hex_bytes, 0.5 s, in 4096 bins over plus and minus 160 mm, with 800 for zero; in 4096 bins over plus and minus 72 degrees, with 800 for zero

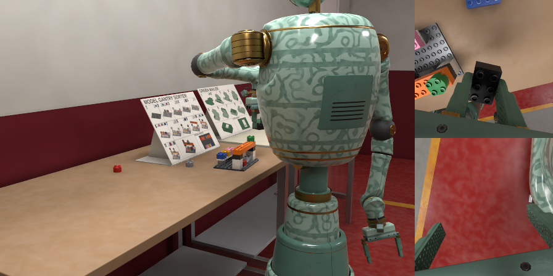R 673 764 1531, 21 96 -20, -98 21 -3, 110. L 220 299 1841, 0 100 0, 87 0 50, 31. Base. Camera 1301, 0 19 98, 100 1 0

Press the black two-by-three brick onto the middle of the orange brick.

8008008008008008000004C638E7D37FC804BD8D58800800800
